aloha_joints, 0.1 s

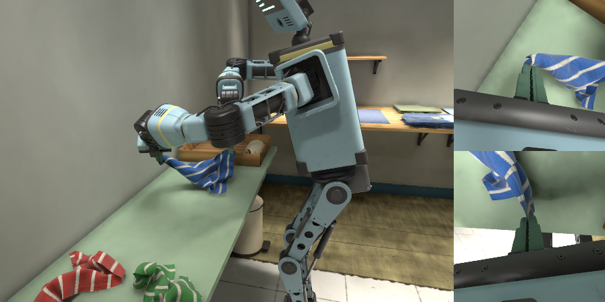R joints 109 -5 -105 101 90 -64 95, 304 134 132, -4 18 -98, 17 -97 -18, 2. L joints 82 61 -75 89 111 -58 -55, 535 294 145, 22 -60 -77, -94 -33 0, 2. Torso joints 485. Base. Camera -32 1307 548, 27 -91 -32, -96 -28 -3
[1.435, 1.071, -1.309, 1.551, 1.934, -1.005, -0.956, 0.01, 1.901, -0.081, -1.833, 1.761, 1.579, -1.111, 1.662, 0.02, 0.485, 0.000, 0.000, 0.000]

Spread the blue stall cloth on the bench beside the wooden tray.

[1.408, 1.035, -1.322, 1.562, 1.895, -0.955, -0.924, 0.00, 1.876, -0.050, -1.874, 1.801, 1.529, -1.089, 1.701, 0.00, 0.485, 0.000, 0.000, 0.000]
